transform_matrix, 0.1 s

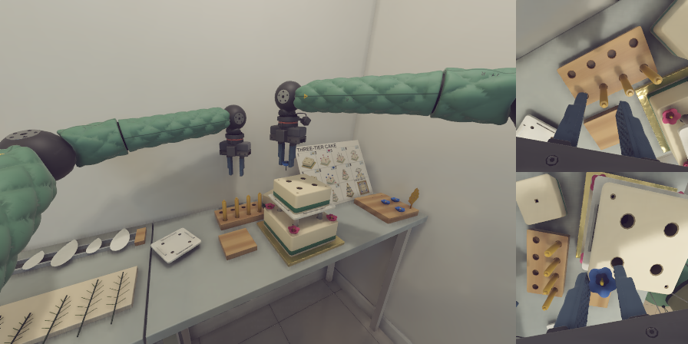R 785 -40 269, 0 -1 -100, -60 -80 1, 28. L 855 148 201, 0 0 -100, -19 -98 0, 34. Base. Head 4 20. Camera 157 8 467, 93 7 -35, 8 -100 0
right matrix: 0.800 -0.599 -0.004 0.785 -0.599 -0.800 -0.009 -0.040 0.002 0.009 -1.000 0.269; gripper: 0.028
left matrix: 0.983 -0.186 -0.002 0.855 -0.186 -0.983 -0.001 0.148 -0.001 0.001 -1.000 0.201; gripper: 0.034
base: 0.000 0.000 0.000
head: 0.076 0.346

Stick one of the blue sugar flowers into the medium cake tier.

right matrix: 0.800 -0.600 -0.005 0.781 -0.600 -0.800 -0.005 -0.021 0.000 0.007 -1.000 0.260; gripper: 0.025
left matrix: 0.983 -0.186 -0.001 0.855 -0.186 -0.983 -0.001 0.148 -0.001 0.001 -1.000 0.201
